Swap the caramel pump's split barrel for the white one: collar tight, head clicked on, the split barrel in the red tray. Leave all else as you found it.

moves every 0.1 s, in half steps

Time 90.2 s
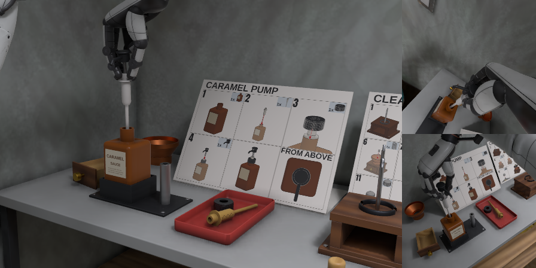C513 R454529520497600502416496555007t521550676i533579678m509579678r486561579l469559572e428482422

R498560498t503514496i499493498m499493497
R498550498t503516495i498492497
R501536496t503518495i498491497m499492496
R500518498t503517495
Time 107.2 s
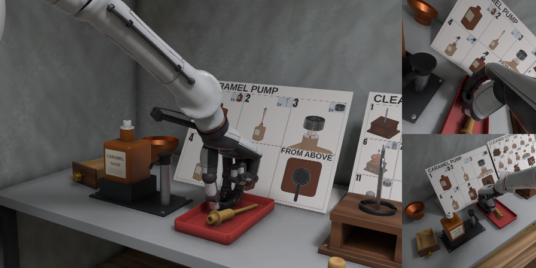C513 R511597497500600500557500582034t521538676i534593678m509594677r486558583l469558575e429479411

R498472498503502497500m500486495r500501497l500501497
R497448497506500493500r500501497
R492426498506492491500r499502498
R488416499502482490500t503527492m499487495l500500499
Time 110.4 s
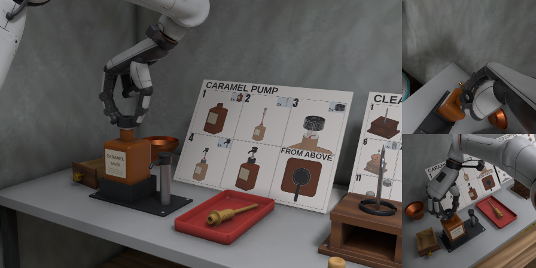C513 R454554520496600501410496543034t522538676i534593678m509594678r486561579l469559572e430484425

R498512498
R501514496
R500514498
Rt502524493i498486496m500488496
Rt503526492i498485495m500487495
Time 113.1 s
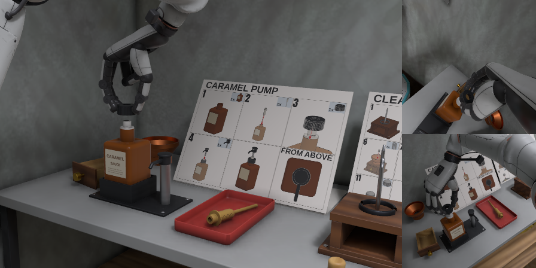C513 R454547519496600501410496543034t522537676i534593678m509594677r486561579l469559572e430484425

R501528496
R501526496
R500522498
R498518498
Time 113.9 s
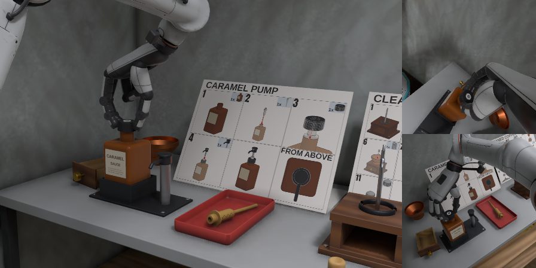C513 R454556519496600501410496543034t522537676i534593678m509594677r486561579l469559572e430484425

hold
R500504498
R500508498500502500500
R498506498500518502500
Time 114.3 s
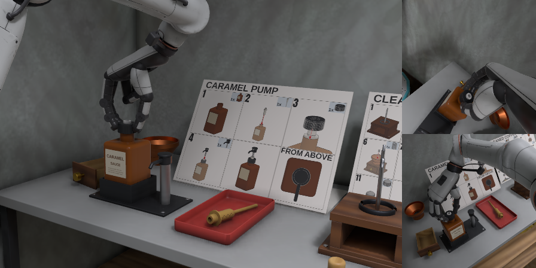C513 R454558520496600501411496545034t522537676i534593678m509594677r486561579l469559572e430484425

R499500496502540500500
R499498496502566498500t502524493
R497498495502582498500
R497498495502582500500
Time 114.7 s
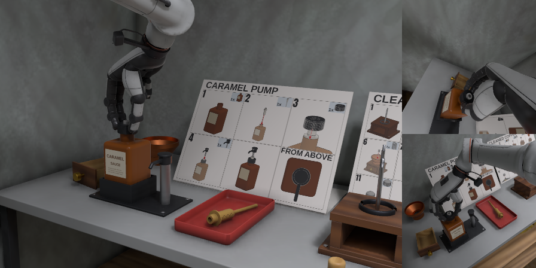C513 R454558519496600502437496578034t521538676i534593678m509594677r486561579l469559572e422478413

R497498495504578499500t504526493m500488496
R497496497505572497500t504527492i498486496m500487495
R497496497502560498500
R497496497502552498500t504526492
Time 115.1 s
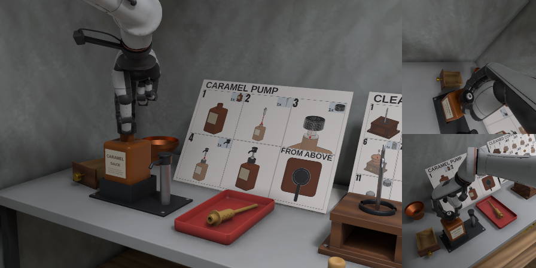C513 R454558519497600503490496599034t520538676i534593678m509595677r486561579l469559572e412475400

R497496497502548498500
R497496497503548497500
R496496499502544498500
R494494499500542498500t505525493
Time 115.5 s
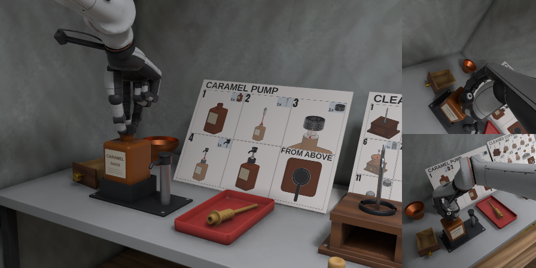C513 R454558519499600505521496598034t520538676i534593678m509595678r486561579l469559572e407475393

R494496499500542498500
R496496499500540498500
R496496501500542498500
R494496501500544498500
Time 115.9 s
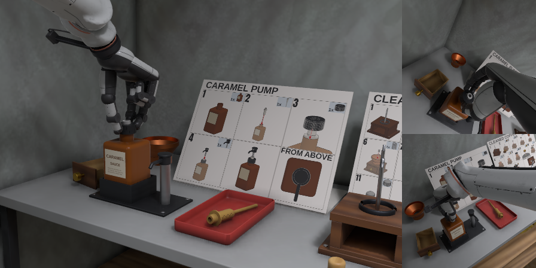C513 R454559519501600504555496584034t521538676i534593678m509595678r486561579l469559572e407475390

R494496501500544500500
R496496501500546500500
R496496501500554500500t506524493i497486496
R495496503500568500500
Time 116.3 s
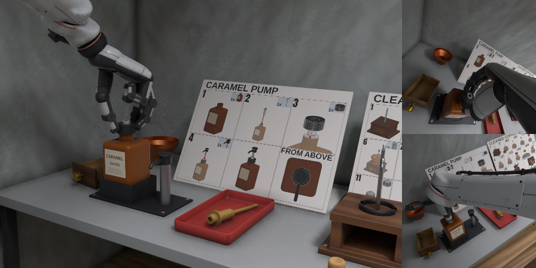C513 R454559519502600504579496562034t521538676i534593678m509595678r486561579l469559572e408475394

R495496503498580500500
R495496505498588500500
R497498505498590500500
R499498504498592500500t504526493
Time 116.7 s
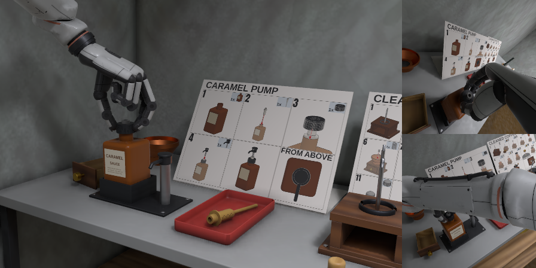C513 R454558520504600502600496494034t523538676i533593678m509594677r486561579l469559572e409477411

R500498502498592502500
R500498502498590502500
R502498502498586502500
R500500502498562502500
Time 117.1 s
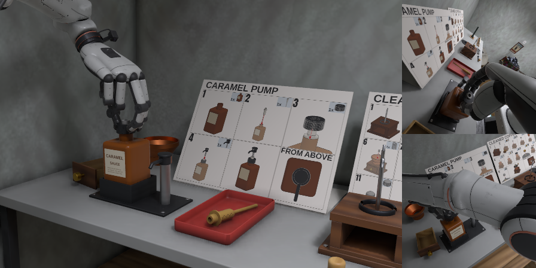C513 R454558520505600499580496440034t523538676i533593678m509595677r486561579l469559572e412485434

R500500502498528502500t503524493i498486496m499488496
R498498500
R498498500500500502500
Rt503522494i498487496
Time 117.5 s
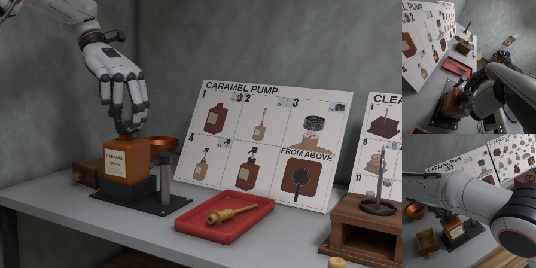C513 R454558520504600498571495430034t522538676i533594678m509595677r486561579l469559572e413488439

R498498498501498504500t501511497i499494498m500494498
R501498496505496507500t500499500i500500501m501500500
R501498494505494507500i500501500m500501500
R499498496503492505500t500498500i500501500m500501500
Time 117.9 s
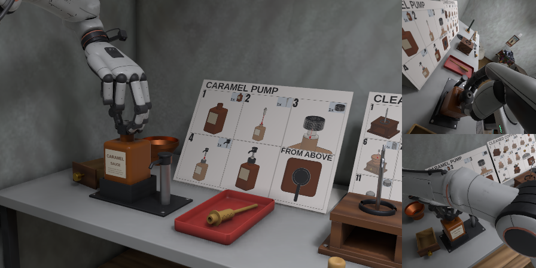C513 R454558520501600500573499432038t523537676i534596679m509597678r486561579l469559572e413487437

R496498499502470502500t500498500i500501499m500501499
R496496499500436500500t500497500i499502500m500502500
R497496497500412500500t499493500i499508499m500507500r500499502l500499502
R497496497500404500500i500508499m500508500r500497509l501497508
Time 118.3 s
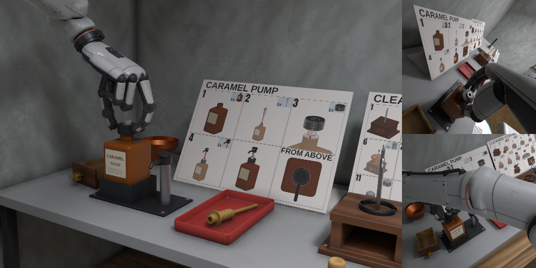C513 R454559520500600499597500476050t522531676i533603678m509603678r486560581l468558574e411481425

R498496498502400500500i501505500m500505500r500498507l501498505
R499494496504402501500i501500500m500501500l502497505
R499494494504408499500m500499500r500500503l501498504
R499496494504418499500i500499500
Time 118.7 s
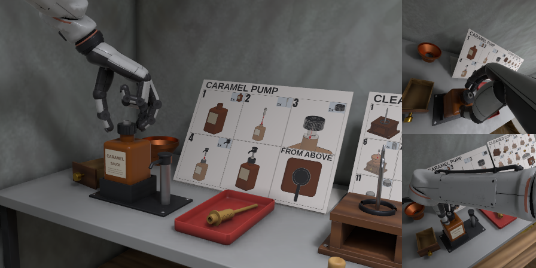C513 R454559520500600499589501546054t522529676i534605678m509605678r486558589l470555581e409476403

R501496496504426499500r500500503l501500503
R503496497502436498500r500500503
R503496497502446500500r500500503l500501502
R503498497504452501500
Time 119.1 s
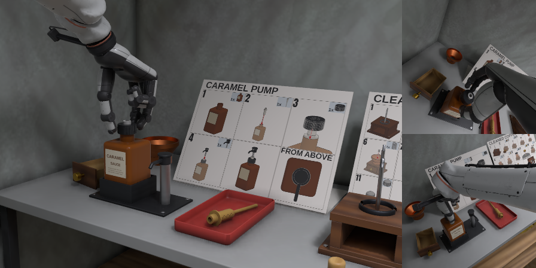C513 R454559520500600499559501581054t522529676i534605678m509605678r486558592l470555584e408475394

R503496497504454501500r500499502
R503498497502454500500
R504498499502454500500
R504500499500454500500
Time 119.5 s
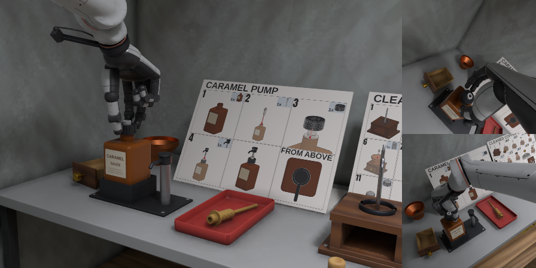C513 R454558519501600500532500595054t522529676i534605678m509605678r486557594l469555584e408475394

R502500498500454502500
R502500498500452502500
R502498498502448502500
R502498498502446502500
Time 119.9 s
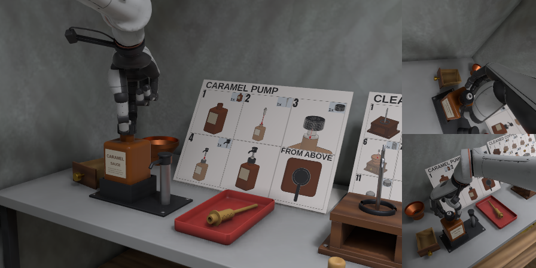C513 R454558519501600500495500600054t522529676i534605678m509605678r486557594l469555584e411475398

R502498498500446502500
R502500498500438502500
R502502500500430502500
R502502500498422502500t500503500i500496500m500496500
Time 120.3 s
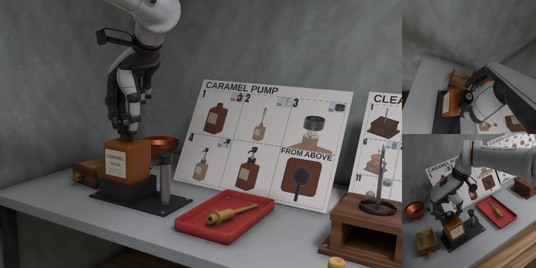C513 R454558520501600501451500587054t522529676i534605678m509605678r486557594l469555584e418477408

R500500500498414502500t500508500i500491500m500491500
R500500498497418503500t500502500i500497500m500497500
R502500498495446503500t500509499i499496499m500496499r500500498l501500499
R500500500495474503500t501522495i499491498m500491497r500500496l501501496
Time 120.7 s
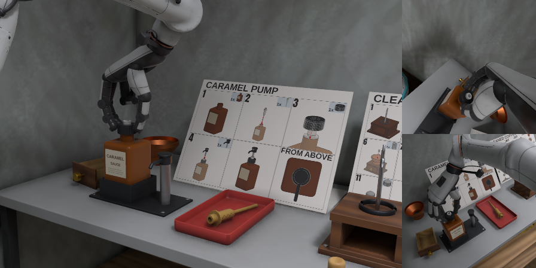C513 R455558520501600501412500547039t522536676i533597677m509598677r486557593l470555584e428482423

R498500498498488502500t503534490i498484496m499484495r500500496
R498498500498500502500t503533489i498486496r500500496l501501496
R496498499498524502500t502533489i498484496m500486495r500500496l501501497
R496498499500550502500r500501496l501501497
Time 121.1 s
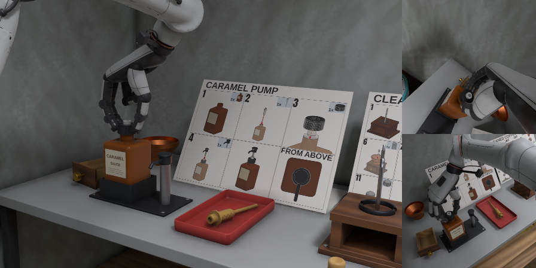C513 R455558520500600500416500555034t522539676i533595677m509595676r486557587l470557578e428483423

R497498497502570500500r500501496l500501497
R497498497502582498500t504533489r500501496l500501497
R496498499502580498500
R496496499502574498500i498486496r499501497l500501497
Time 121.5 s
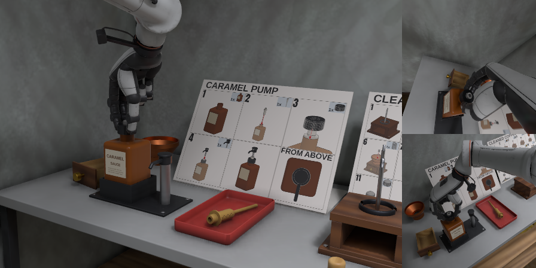C513 R454559520499600499460501592034t521539676i534594677m509595676r486558583l470558575e418477409

R496496499502568498500
R496496499502562498500t505532490m499487496r499502498
R496496499503554497500
R496496499503548497500
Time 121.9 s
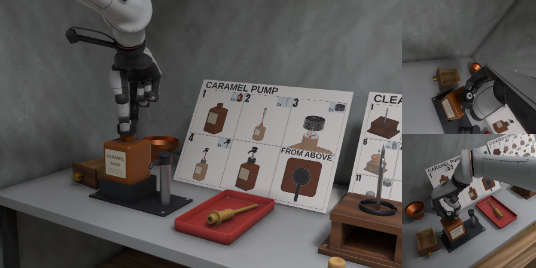C513 R454559519499600499499501600034t521539676i534594677m508595677r486560580l469559573e411475399

R496496499502546498500t505531490r500502499l500500499
R496496499500546498500
R496496501500546498500
R496496501500546498500
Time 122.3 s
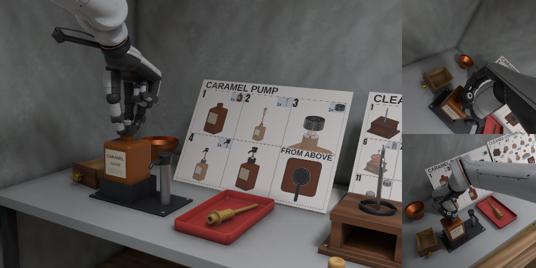C513 R454559519499600500538500593034t521539676i534595677m508595677r486561580l469559572e408475394

R496496501500546500500t505530491i498487497m500487496
R496496501500546500500t505529491
R496496501500550500500
R496496501500556498500t505527491m500487495
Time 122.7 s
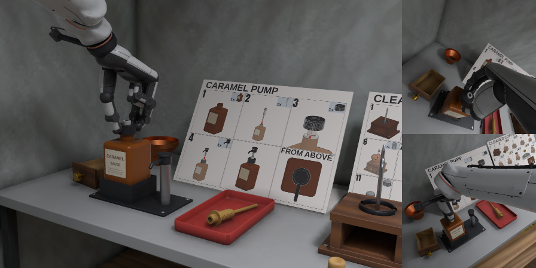C513 R454559519499600501565500576034t521540676i533596678m508596677r486561580l469559572e408475393

R496496501498562498500t505526492
R497496503498566500500
R497496503498578500500
R498496502498590500500
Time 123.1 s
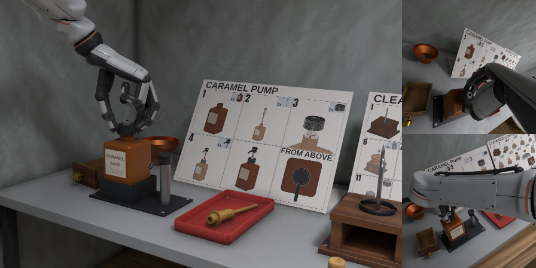C513 R454559519500600501597500526034t522540676i533596678m508596677r486561580l469559572e409475403

R498496502498596502500
R500496502498600502500
R500498502498598502500
R498498502498596502500
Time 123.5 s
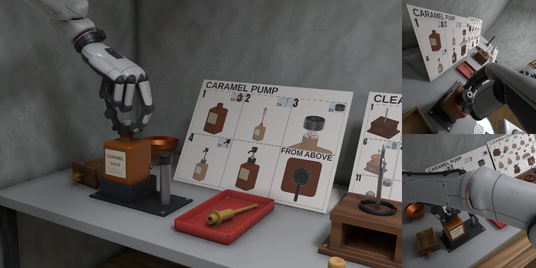C513 R454559520500600501593500463034t522540676i534596678m508596677r486561580l469559572e411481425

R498498502498584502500
R498498500500548502500
R498498500500516502500
hold
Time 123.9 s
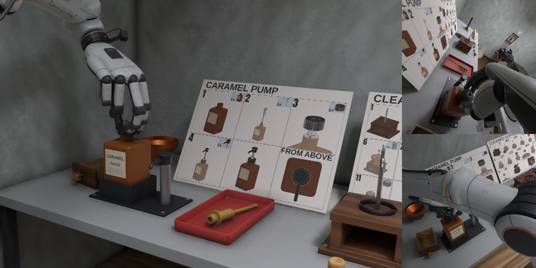C513 R454559520501600500571500430034t523540676i534596678m508596677r486561580l469559572e413487437

hold
R498496500500496502500t502517496i499490498m500492498
R498496500500494502500t500504499i500498499m500498499
R498496500502492500500t500499500i500501500m500501500
